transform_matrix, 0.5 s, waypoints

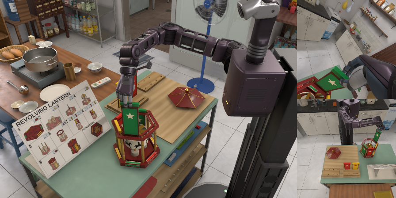R 510 38 381, 4 0 -100, 11 99 0, 8, tips 13 26 104, 20 47 105, 5 47 105, -8 34 53, -17 31 49. Base. Camera 405 853 1049, 3 -78 -62, -100 -3 0
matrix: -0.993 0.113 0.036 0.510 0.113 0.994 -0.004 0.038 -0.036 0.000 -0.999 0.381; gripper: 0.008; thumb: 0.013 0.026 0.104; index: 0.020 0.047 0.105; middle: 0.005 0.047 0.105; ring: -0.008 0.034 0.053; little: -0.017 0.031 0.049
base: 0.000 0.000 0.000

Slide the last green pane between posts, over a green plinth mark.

matrix: -0.993 0.113 0.035 0.508 0.113 0.994 -0.004 0.038 -0.035 0.000 -0.999 0.265; gripper: 0.000; thumb: 0.014 0.032 0.102; index: 0.019 0.043 0.103; middle: 0.005 0.044 0.103; little: -0.017 0.032 0.049
